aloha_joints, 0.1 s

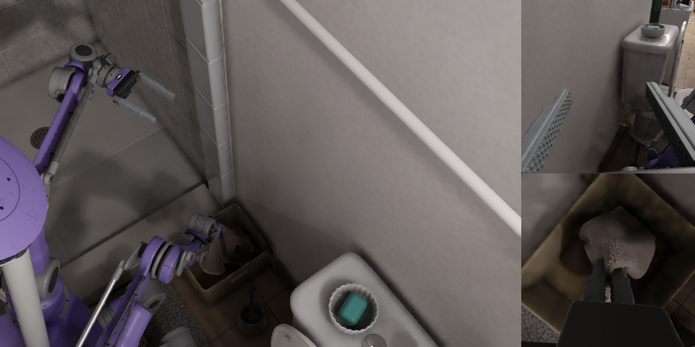R joints -32 65 142 -7 57 -3, 493 191 271, 30 20 -93, 57 -82 1, 5. L joints 46 4 85 84 108 81, 434 284 955, 43 -88 -20, -89 -46 9, 80. Torso joints 8. Camera 127 -584 2138, 29 41 -87, 82 -58 0
[0.800, 0.073, 1.488, 1.473, 1.878, 1.410, 1.00, -0.551, 1.139, 2.474, -0.117, 0.989, -0.052, 0.06, 0.008]

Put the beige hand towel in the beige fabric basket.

[0.800, 0.073, 1.488, 1.473, 1.878, 1.410, 1.00, -0.549, 1.248, 2.506, -0.116, 1.001, -0.054, 0.00, 0.008]
